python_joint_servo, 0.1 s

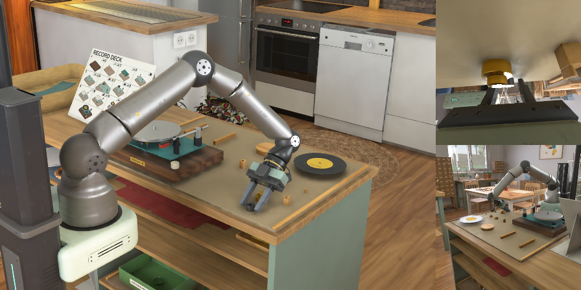R joints 7 59 -22 82 -2 87 -26, 433 -218 25, -77 0 -64, 0 -100 0, 42. Torso joints 508. Base. Camera -681 -1052 784, 70 60 -38, 66 -75 1
arm.servo_j([0.128, 1.029, -0.379, 1.432, -0.033, 1.522, -0.458])
arm.gripper.move(0.042)
torso.move(0.508)
base.move(0.000, 0.000, 0.000)

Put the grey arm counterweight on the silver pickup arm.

arm.gripper.move(0.016)
